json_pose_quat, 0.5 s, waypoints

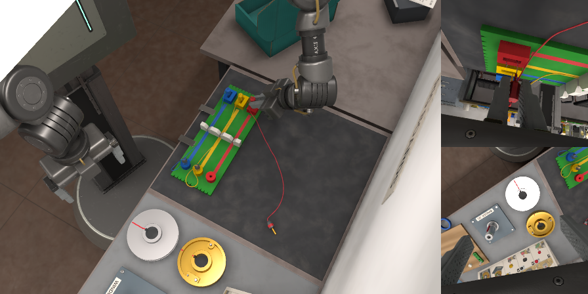R 373 -104 393, 0 0 -100, 0 100 0, 110. L 322 385 69, -67 -23 -71, 32 -95 0, 13. Base. Camera 799 -107 1166, -36 26 -90, 66 75 -5
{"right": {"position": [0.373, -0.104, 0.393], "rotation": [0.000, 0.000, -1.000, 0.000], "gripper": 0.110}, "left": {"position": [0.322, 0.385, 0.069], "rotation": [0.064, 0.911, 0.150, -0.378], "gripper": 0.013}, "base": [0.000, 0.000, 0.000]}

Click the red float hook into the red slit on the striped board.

{"right": {"position": [0.372, -0.103, 0.394]}, "left": {"position": [0.323, 0.385, 0.063], "rotation": [0.064, 0.912, 0.150, -0.377], "gripper": 0.000}}
